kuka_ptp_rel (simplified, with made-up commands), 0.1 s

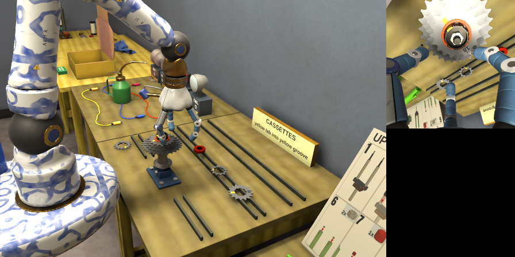R joints -34 8 -33 123 6 50 -23, 405 20 162, 0 0 -100, 94 35 0, 78, tips 0 -46 147, 41 24 146, -41 24 146. Torso joints 580. Base. Camera 75 -716 603, 41 78 -46, 89 -46 2

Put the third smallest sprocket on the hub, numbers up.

PTP_REL {A1 3.11, A2 3.91, A3 -0.58, A4 -2.69, A5 3.32, A6 0.26, A7 -6.31}
GRIP(78.2)
